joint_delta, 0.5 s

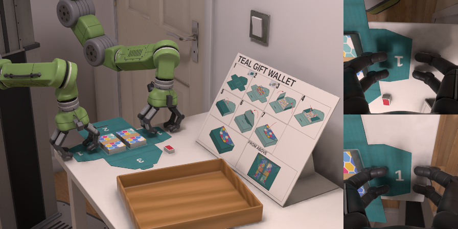R joints -10 -42 70 71 145 119 -97, 392 -119 7, 4 10 -99, -39 -92 -10, 44, tips 18 -30 131, 18 30 130, -18 29 130, -18 -29 130. L joints -5 -1 36 70 134 137 22, 496 139 8, -4 -9 -99, 38 92 -10, 44, tips 18 30 131, 18 -30 131, -18 -29 131, -18 30 131. Torso joints 712. Base. Camera 1469 -1051 747, -56 72 -41, 79 61 -1

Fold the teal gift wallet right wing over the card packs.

R499513483490509482504501t500501500i500500501m500500500r500500500 L502506477503524469528501t500500500i500500500m500501500r500500500 B500500500
